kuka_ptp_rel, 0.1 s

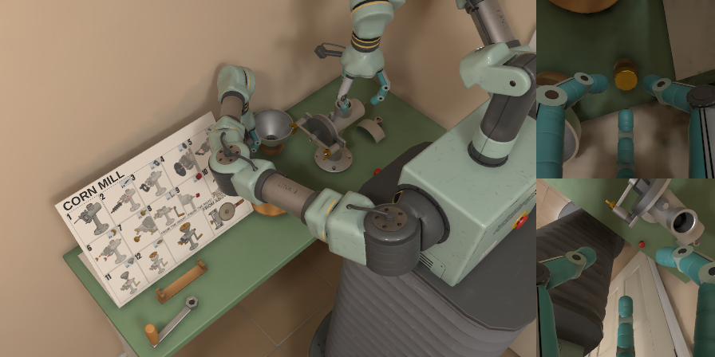R joints 118 24 -91 116 -97 107 -40, 370 -59 339, 0 0 -100, 13 -99 0, 68, tips 0 -42 146, 37 21 146, -36 21 147. L joints 76 14 -80 61 -141 110 111, 610 105 76, -1 3 -100, -18 98 3, 41, tips 0 28 147, 25 -14 147, -25 -14 147. Torso joints 383. Base. Camera -194 713 1227, 46 -41 -79, -66 -75 0

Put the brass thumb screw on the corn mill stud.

R: GRIP(68.1)
L: PTP_REL {A1 -0.73, A2 -0.29, A3 0.12, A4 -0.94, A5 -0.19, A6 -0.77, A7 0.26}
L: GRIP(40.9)
